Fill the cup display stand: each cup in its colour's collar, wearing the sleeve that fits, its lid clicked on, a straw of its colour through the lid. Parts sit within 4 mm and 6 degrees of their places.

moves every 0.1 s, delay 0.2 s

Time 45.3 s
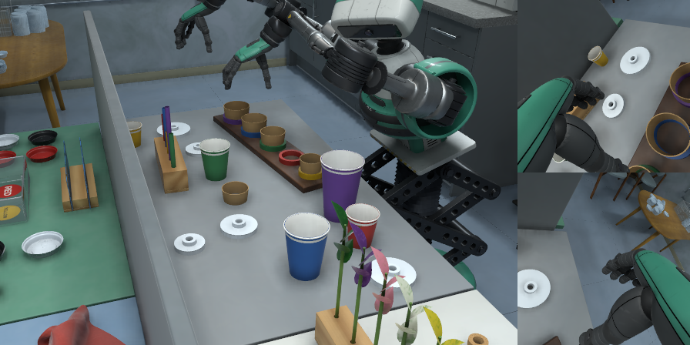C528 R457613659500600500408500540085t515497625i521597625m504597625r488598622l472597606e524598715 L497629620499600498600501497095t515509624i521398625m503399625r488397622l472399604e553590540

R515514450499484500500 L515479448500484499500e525492472
R515514450499484500500 L515479448500483499500e526493474
R515514450500484500500 L515480448500483499500e526496475
R515514450500484500500 L515480447500483499500e527496477
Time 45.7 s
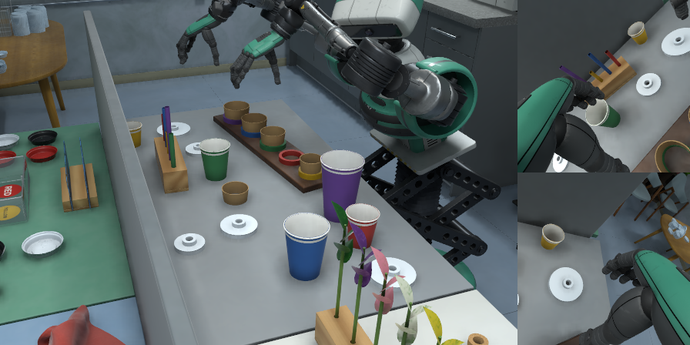C528 R463619640500600500402500519085t515497625i521597625m504597625r488598622l472597606e520597710 L503619599499600499598501520095t515509624i521398625m503399625r488397622l472399604e563586527

R514513450499484500500 L514479447500483500500
R515513450499484500500 L515480447500483500500
R515514450500484500500 L515480448499484500500
R514514450500484500500 L515480447499484499500e532494485
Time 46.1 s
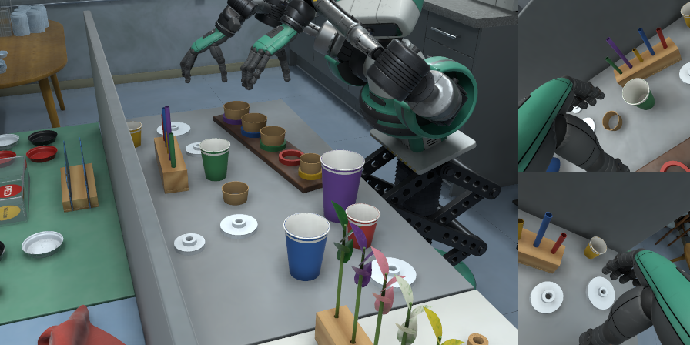C528 R469624619500600500400500496085t515497625i521597625m504597625r488598622l472597606e515596701 L509611577500600499590500543095t515509624i521398625m503399625r488397622l472399604e574585517

R514514450499484500500 L514480447500483499500e533493487
R515514451499485500500 L515480448500483500500e528498488
R515514450499485500500 L515482448500483500500e523503489
R515516450499484500500e495503467 L515482447500483500500
